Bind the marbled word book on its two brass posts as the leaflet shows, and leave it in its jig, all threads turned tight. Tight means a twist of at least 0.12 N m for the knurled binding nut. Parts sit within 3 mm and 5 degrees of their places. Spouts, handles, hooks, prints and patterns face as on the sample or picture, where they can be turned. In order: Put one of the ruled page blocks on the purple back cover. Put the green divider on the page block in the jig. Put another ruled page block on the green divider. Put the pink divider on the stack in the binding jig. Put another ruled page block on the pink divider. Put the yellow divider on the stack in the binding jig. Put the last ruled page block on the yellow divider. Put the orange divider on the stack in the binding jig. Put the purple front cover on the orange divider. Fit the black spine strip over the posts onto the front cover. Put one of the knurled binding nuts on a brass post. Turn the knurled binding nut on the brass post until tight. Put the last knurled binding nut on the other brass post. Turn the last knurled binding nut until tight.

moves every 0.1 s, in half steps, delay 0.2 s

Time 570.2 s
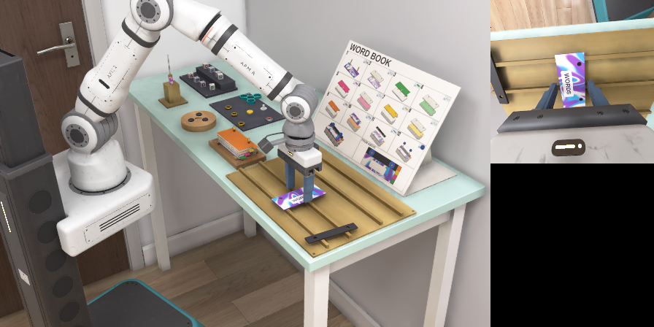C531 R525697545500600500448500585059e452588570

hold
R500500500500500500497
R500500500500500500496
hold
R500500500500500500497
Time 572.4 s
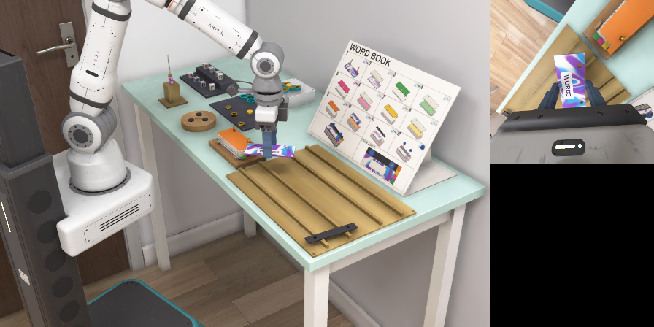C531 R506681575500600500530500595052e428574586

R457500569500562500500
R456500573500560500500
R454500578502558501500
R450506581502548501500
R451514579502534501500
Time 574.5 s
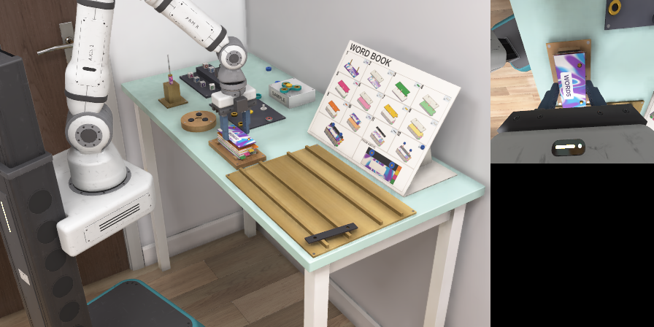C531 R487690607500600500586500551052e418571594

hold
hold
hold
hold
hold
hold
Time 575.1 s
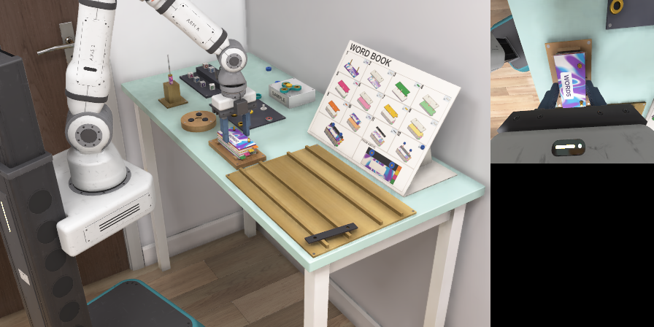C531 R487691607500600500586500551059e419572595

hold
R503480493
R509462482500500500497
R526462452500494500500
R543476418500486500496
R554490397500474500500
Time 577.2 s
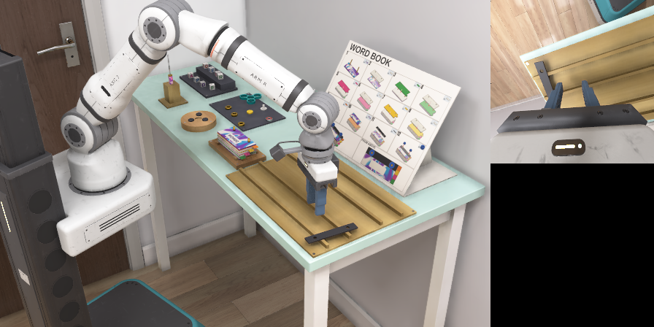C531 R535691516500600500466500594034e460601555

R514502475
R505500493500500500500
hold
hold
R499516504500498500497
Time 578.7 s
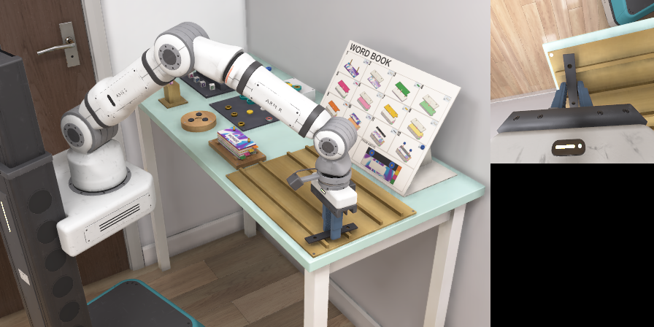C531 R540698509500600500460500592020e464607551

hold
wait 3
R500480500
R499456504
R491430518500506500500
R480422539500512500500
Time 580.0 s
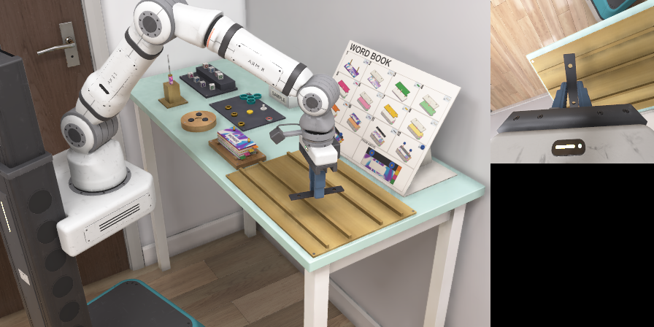C531 R530681529500600499485501599019e451589565

R445500610502556501500
R445500610502556501500
R447500610502558501500
R447500610502558501500
R445500610502556501500
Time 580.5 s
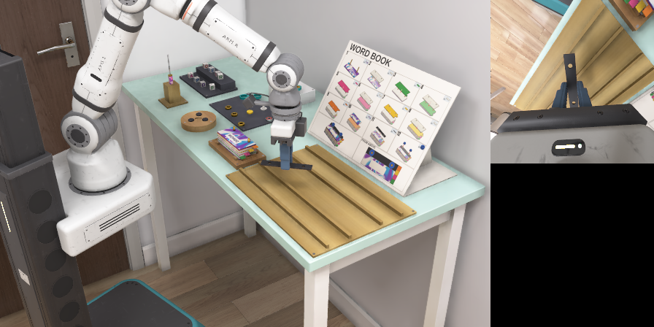C531 R514681562500600500542500591019e437578579

R445500610502556501500
R447500612500556500500
R447498612500550500500
R447500610502542501500
R450506603502528501500
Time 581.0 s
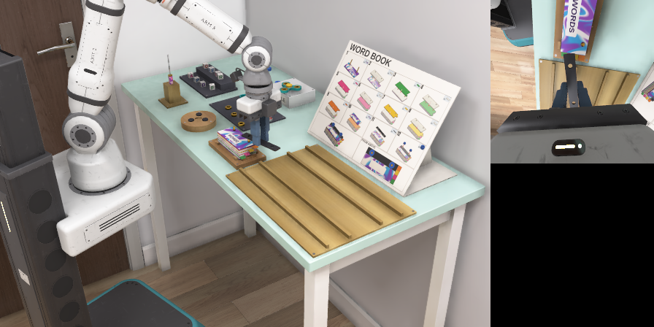C531 R500681589501600499577500563019e423572590

R457512591502518501500
R471522562
R487528533
R497520514502500501500
hold
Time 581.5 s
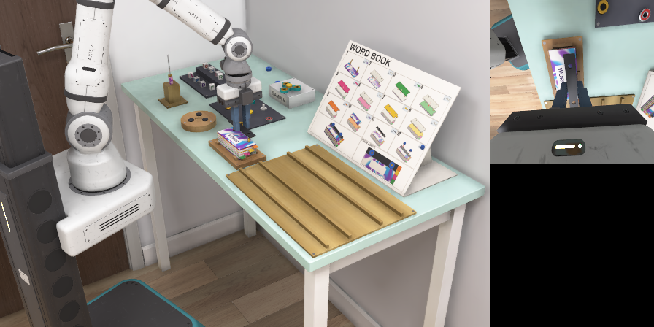C531 R491686609501600499586500551019e418571595

hold
hold
hold
hold
R501504498
R501510498
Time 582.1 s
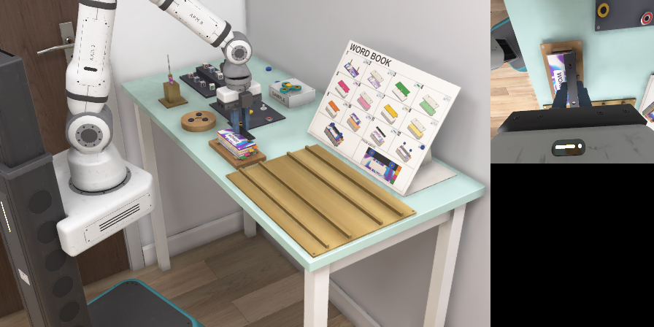C531 R491687609500600500586500551019e419572595

R501512498
R500512500500498500500
R500512500
R500512500
hold
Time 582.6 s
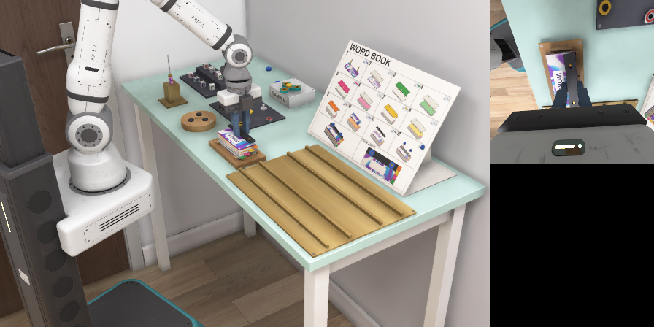C531 R491690609500600500586500551019e421572595

R500502500500500500507
hold
hold
hold
hold
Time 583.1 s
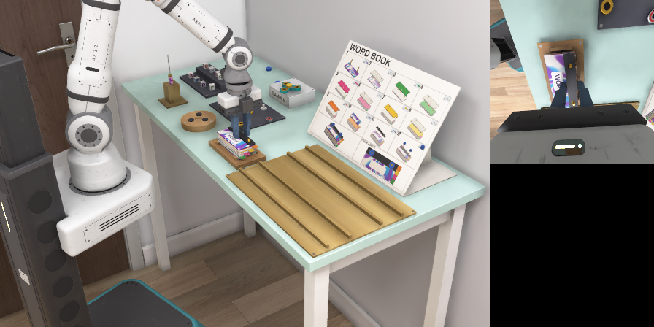C531 R491691609500600500586500551025e422572595

hold
R499480502
R501460509
R506452545500496500500
R513460585498490499500
R519480613498478499500
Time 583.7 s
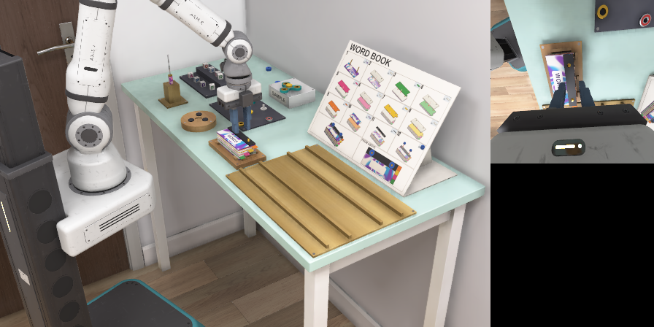C531 R492683615500600500585500553026e418572596

R520494622497466497503
R521500625497454497500
R520500628497446497500
R522502629496440494500
R522502629497436492500
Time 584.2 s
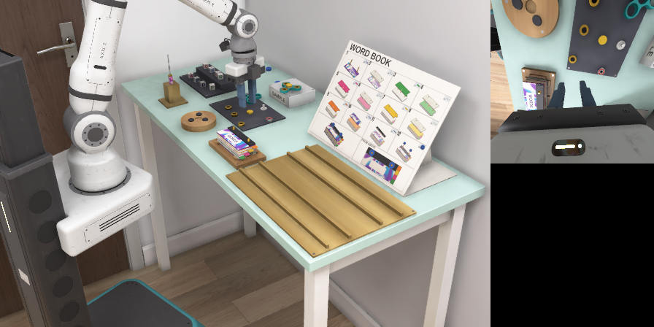C531 R497681648504600496558501581029e426575608

R522500629499434493500
R522500627499434493500
R522502627501434492500
R522502629501434492503
R522500629503434493500
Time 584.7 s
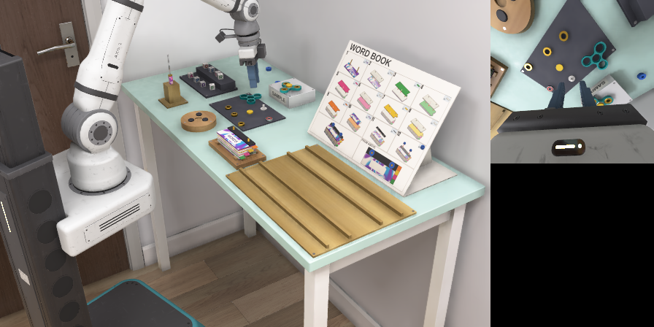C531 R503681683512599499501501600029e434583625

R523500632504434491500
R521502631504434491500
R521502631505436493500
R521500631505440493500
R522500629507444494500
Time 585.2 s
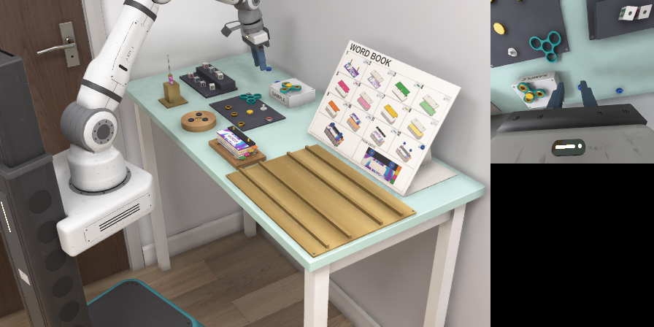C531 R508681715516598509449500586032e441597643

R518500621506456496500
R520502611503468497503
R516522595503478497500
R513554576503486497500
R509566547503492499500
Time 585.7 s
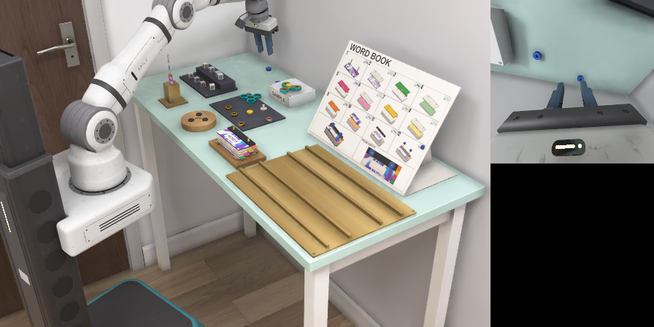C531 R513684748514597518421501561035e449623662

R505558519
R501534503
hold
R500502500
hold
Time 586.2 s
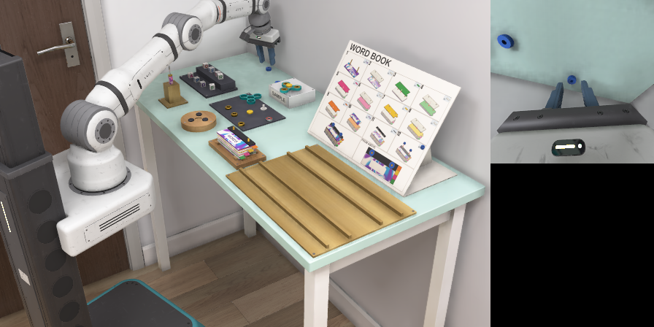C531 R514695752514597519419500559035e451635667

R500500500500500500497
R504502501503500497500
R505508504509500493497
R505514504512500492500
R504520501511500494500
R504524501506500496500
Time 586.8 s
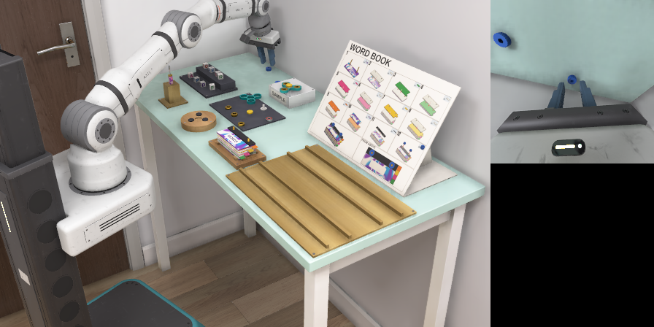C531 R515696753518595524419500559029e450630665

R502520501
R500514500
R498506499500500500497
R498502499500500500497
hold
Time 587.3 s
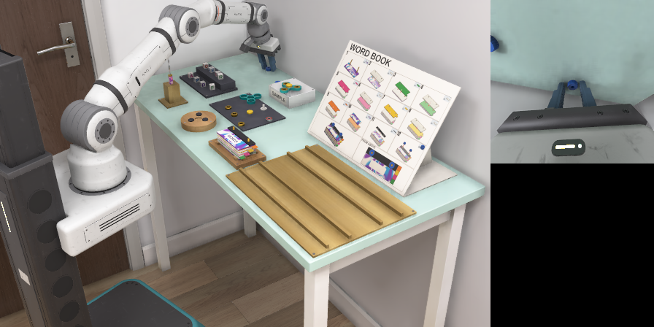C531 R515701754520594527419500559029e450629664

R498502499500500500497
R498502499500500500497
R498502499500500500497
hold
R501502498499500502497
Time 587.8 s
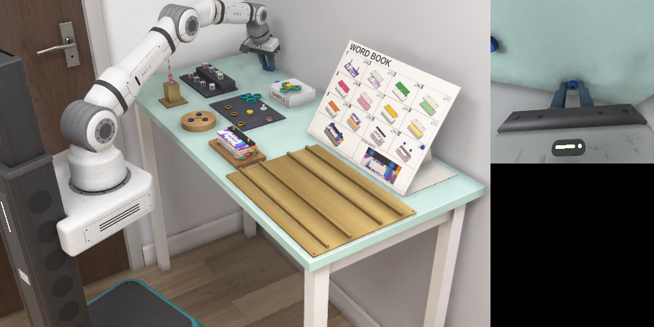C531 R515701754520594527419500559021e449628664

hold
R500502500500500500497
hold
hold
hold
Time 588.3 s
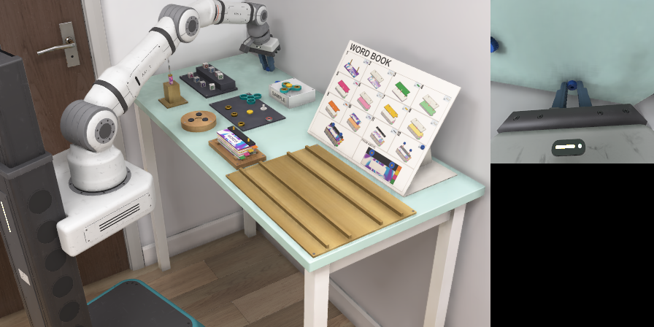C531 R515701753520594527419500559018e449629664

hold
R500480500
R500454500
R499418493500498500500
R495402481500492500500
R490422444500482500500
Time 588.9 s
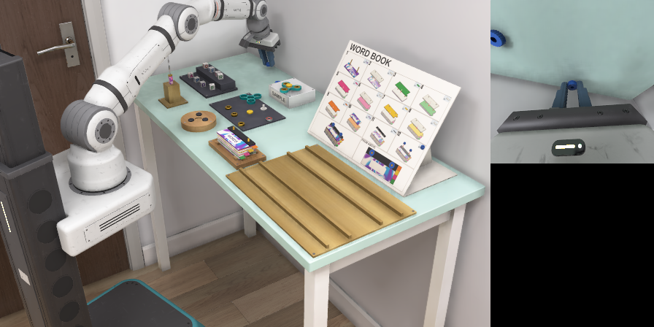C531 R515692753520594527419500558018e449625663

R481458406500470500500
R476482383500456500500
R472494377500444500500
R471500374497436501500
R469500372497430501500
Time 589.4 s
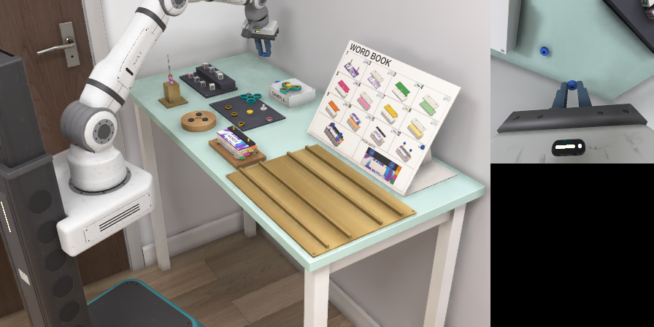C531 R510680729510594533404501529018e444600644

R469500373499428502500
R469500372499426502500
R471500372498426499500
R470500370498426499500
R470500370497426501500
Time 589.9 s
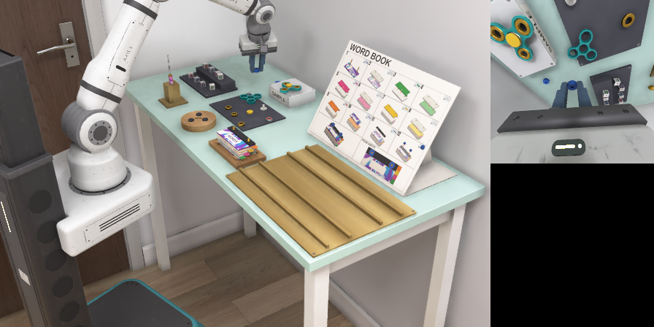C531 R501680694489594532407501463018e441587625

R473500369497426501500
R473500369497426501500
R472500366497428501500
R474500367497432501500
R475500367497436501500
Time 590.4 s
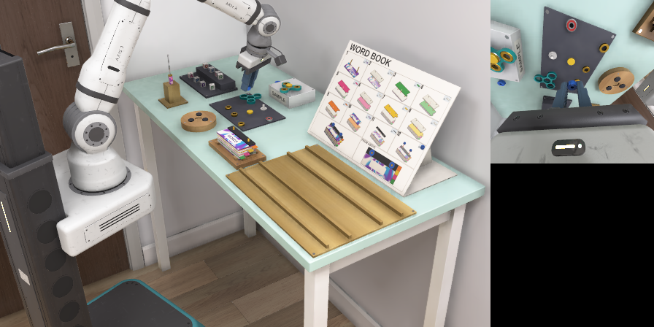C531 R493680659472594517450501413018e438581612

R477500368497448501500
R478502373498462499500
R481504391498476499500
R487506415497486501500
R494508446
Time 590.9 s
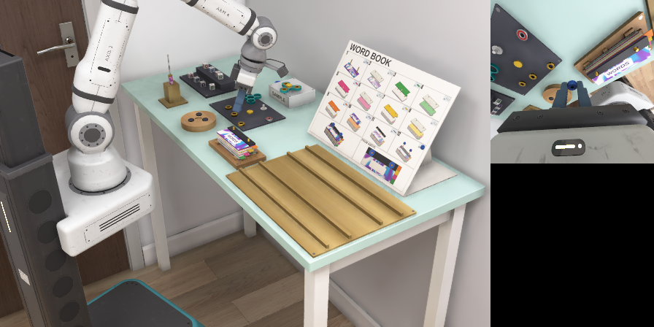C531 R486681624467594504491501400018e431576601

R499506471
R498506488
R500508494
hold
hold
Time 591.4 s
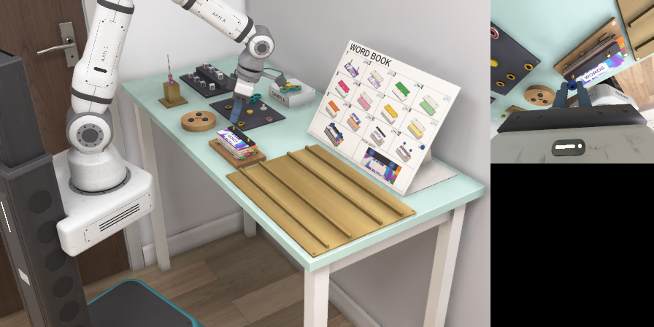C531 R485683618467594503492500400018e431576599

hold
R497508501
R496518500
R496518499
R498514499
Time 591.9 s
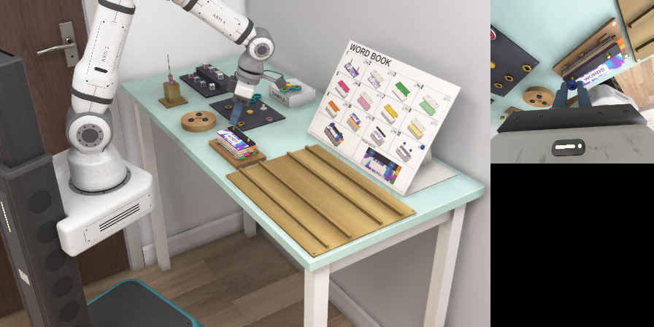C531 R485685618467594502492500400018e432576599

R498512499
R498512499
R500508500
R500502500
hold
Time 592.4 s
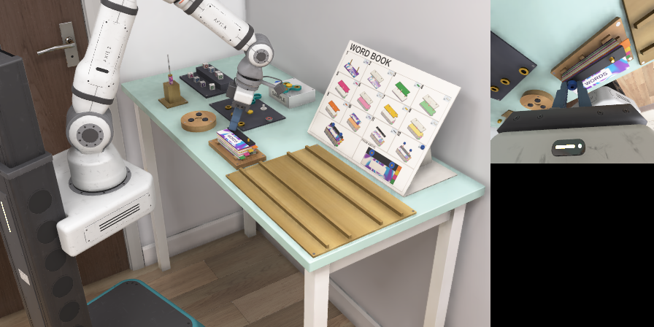C531 R485688618467594502492500400018e433577599

hold
R500502500500498500509
hold
R500502500500500500500
hold
R500498500500496489500
R502498501499488471500
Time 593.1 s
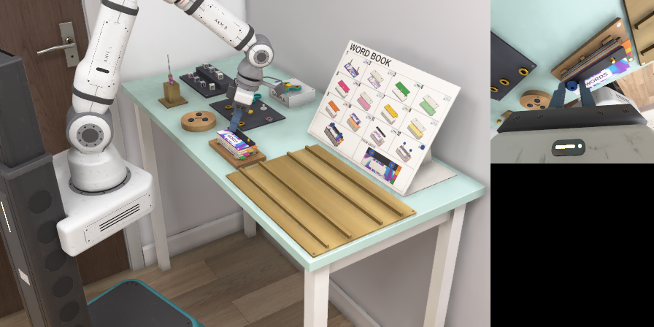C531 R485688618467594502493500400027e433577599

R500498500499482459500
R500498500501480455500
R500498500501484464497
hold
R500500500501498496500
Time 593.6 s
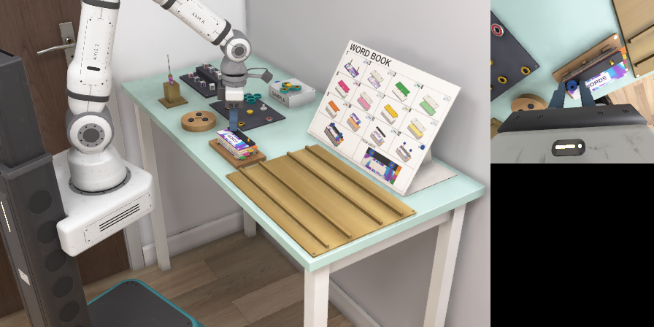C531 R485688618500600500508500400024e417571597

R502502501500500500497
hold
R500500500500500500497
hold
R500500500500500500497
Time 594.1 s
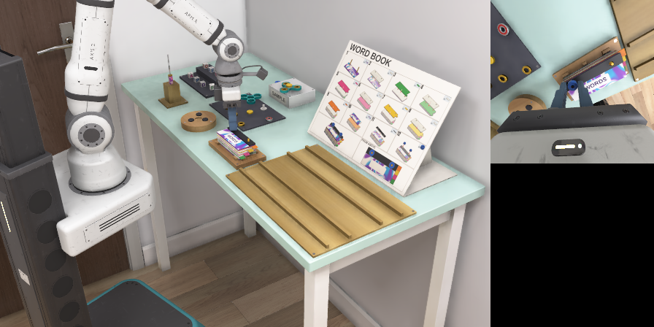C531 R485688618500600500508500400019e417571597

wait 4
R500500500500530500500
R500500500500562500500
R498500499500590500500
R498502499500608500500
R500502500500618500500
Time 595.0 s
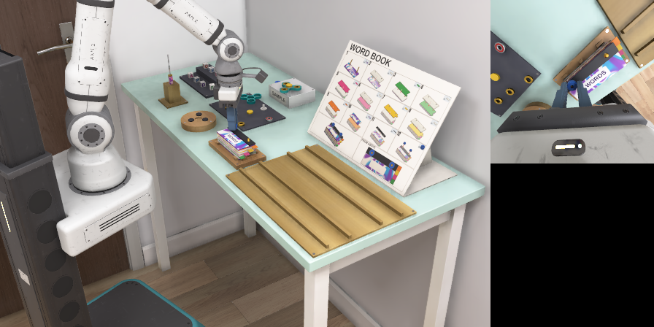C531 R485688618500600500468500405018e417571597

R501502498500620500500
R499502497500618500500
R499502497502618501500
R499502497502620501500
R497502497499620502500
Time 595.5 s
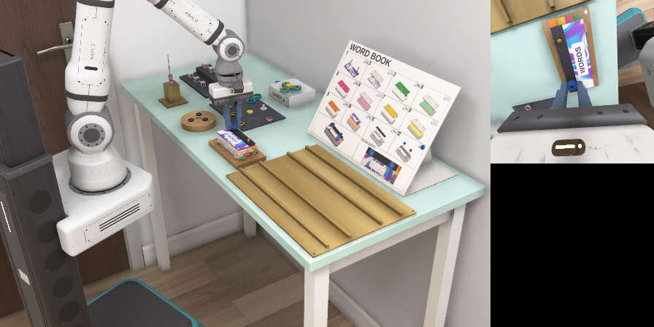C531 R485688618501600500401501486018e417571597

R497502497499618502500
R496502499499618502500
R494504498499620502500
R494504498499620502500
R494504498501620503500
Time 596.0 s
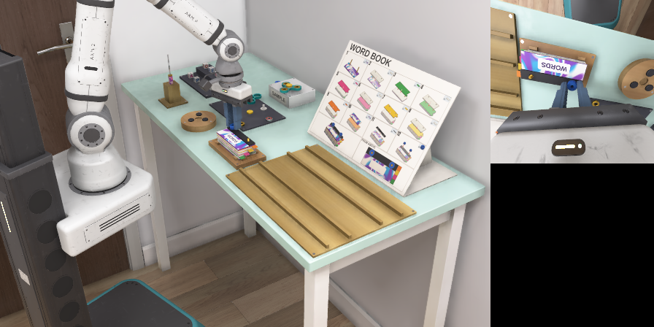C531 R486688618501600500453500588018e417571597

R494504500501620503500
R494504500499618502500
R494504500499618502500
R494504500501620503500
R496504500501620503500
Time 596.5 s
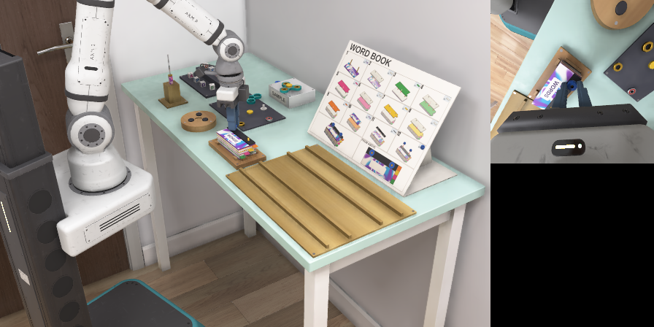C531 R485688618501600500549500587018e417571597

R496504500501618503500
R495502502502618501500
R495502502502620501500
R497502503501620503500
R497502501501620503500
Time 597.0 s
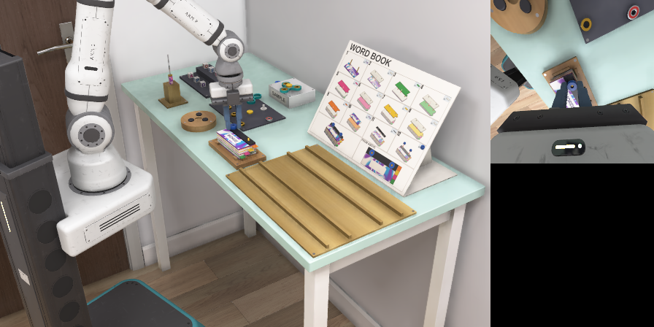C531 R485689618501600500599499484018e417571597

R497502501500616500500
R499502502500596500500
R499502502500572500500
R499502502500540500500
hold
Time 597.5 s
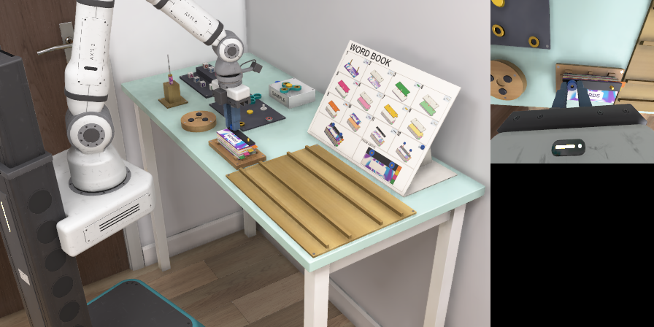C531 R485689618500600500555500416018e417571597

hold
R500502500500500500509
hold
hold
hold
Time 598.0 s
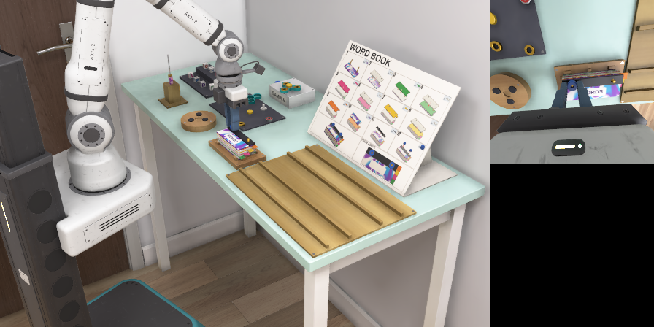C531 R485689618501600500549500413027e417571597

R500500500500494500500
R500500500500470500500
R502498501500440500500
R502498501500410500500
R500500500500392500500
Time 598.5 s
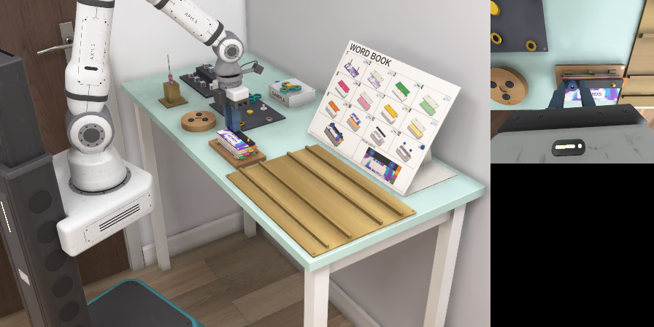C531 R485689618501600500574499433027e417571597

R500500500500384500500
R500500500500382500500
R500500500500380500500
R500500500500380500500
R500500500500382500500
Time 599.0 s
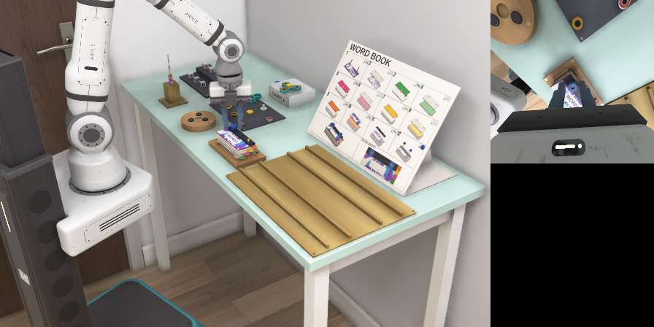C531 R485689618500600500597500524027e417571597

R500500500498382499500
R500498500498380499500
R500498500500380500500
R500500500500382500500
R500500500500382500500
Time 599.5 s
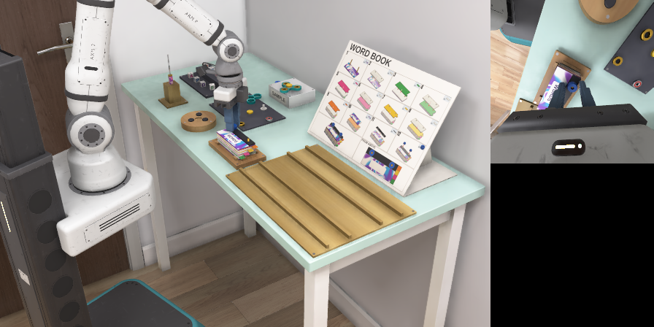C531 R485689618500600500522500598027e417571597

R498500499500380500500
R500500500500380500500
R500500500498382499500
R500498500498382499500
R500498500500380500500
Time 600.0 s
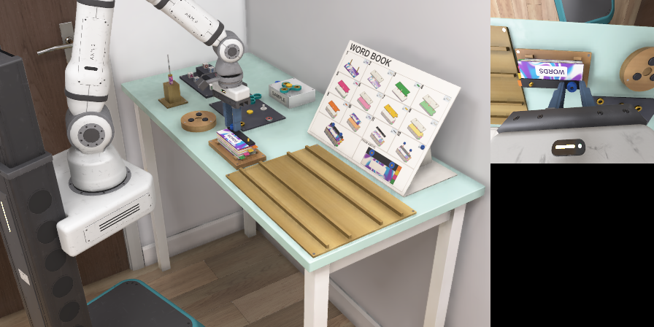C531 R485689618500600500423500563027e417571597

R500500500500380500500
R500500500500382500500
R500500500500382500500
R501500498500380500500
R500500500500380500500
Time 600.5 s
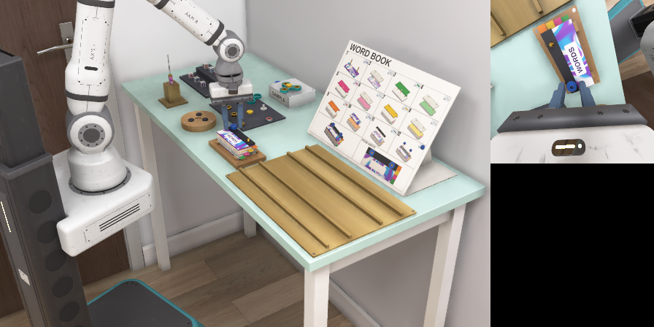C531 R485689618500600500409500459027e417571597

R500498500500382500500
R500498500501386498500
R500500500501404498500
R498500499500428500497
R500500500500460500500
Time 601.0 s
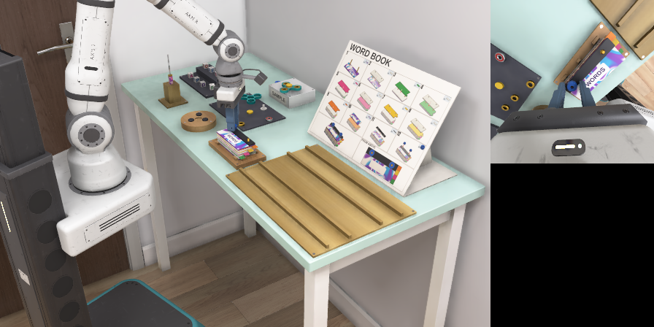C531 R485689618500600500496500400027e417571597

R500500500500486500500
R500500500500498500497
hold
R500500500500500500497
hold
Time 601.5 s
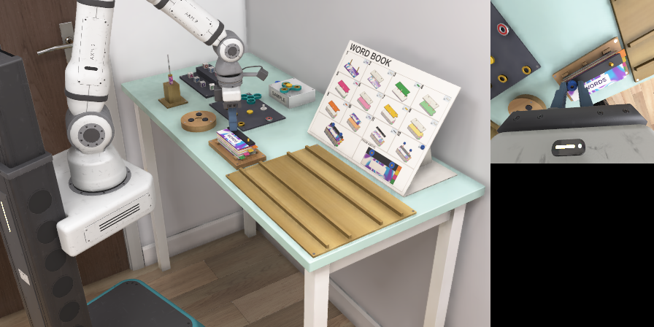C531 R485689618500600500508500400021e417571597

R500500500500500500497
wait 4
R500500500500530500500
R500500500500562500500
R500500500500590500500
R500500500500610500500
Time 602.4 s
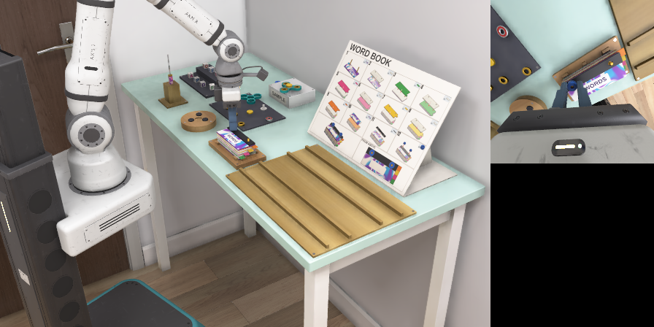C531 R485689618500600500486500401018e417571597

R500500500500618500500
R498500499500618500500
R499500497500618500500
R499500497500620500500
R499500497499620502500
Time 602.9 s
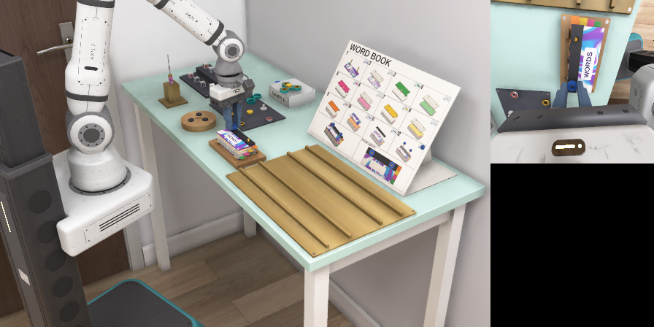C531 R485689618501600500411501454018e417571597

R498500499501620503500
R498500499499618502500
R496500499499618502500
R498500499500620500500
R498500499502620501500
